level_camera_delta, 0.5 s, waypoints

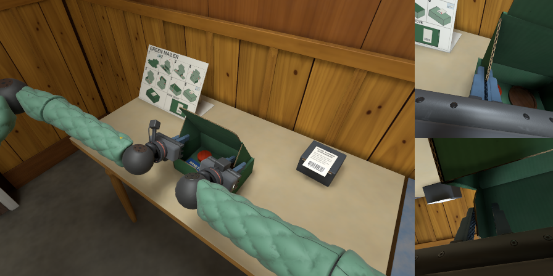R 79 570 487, 61 34 72, -76 -3 65, 30. L -93 575 612, 56 32 77, 81 -2 -58, 2. Base. Camera 697, -2 69 73, 100 2 0

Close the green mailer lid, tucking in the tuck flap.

R480470454489488499540 L500501500500500500498
